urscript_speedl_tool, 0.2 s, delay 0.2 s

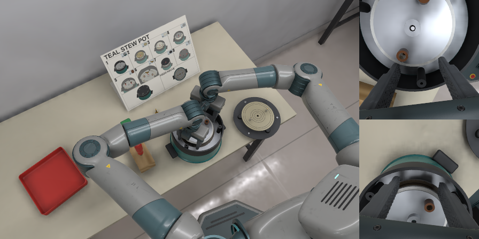R 106 1104 538, 1 100 1, 87 0 -49, 73. L 38 1104 416, -1 100 -1, 87 0 -49, 73. Base. Camera 1227, 0 91 42, 100 0 0

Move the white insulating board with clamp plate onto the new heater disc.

speedl(in_tool([0.041, 0.035, -0.099, 0.00, 0.00, 0.00]), a=5) # right
rq_move(111) # right
speedl(in_tool([0.042, 0.033, -0.098, 0.00, 0.00, 0.00]), a=5) # left
rq_move(111) # left
set_base([0.000, 0.000, 0.00])
